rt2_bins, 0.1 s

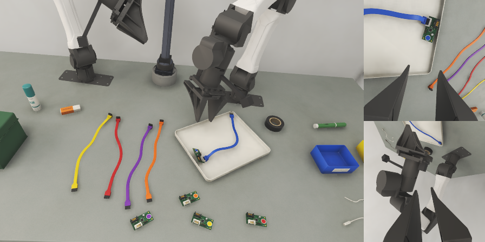R 232 -31 282, -2 84 -54, -71 -39 -59, 21. L 312 162 110, 22 -22 -95, 49 -82 30, 45. Camera 793 104 570, -70 -1 -71, -10 99 9

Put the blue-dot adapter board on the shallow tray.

0 128 128 128 128 128 128 184 130 127 127 127 126 128 113
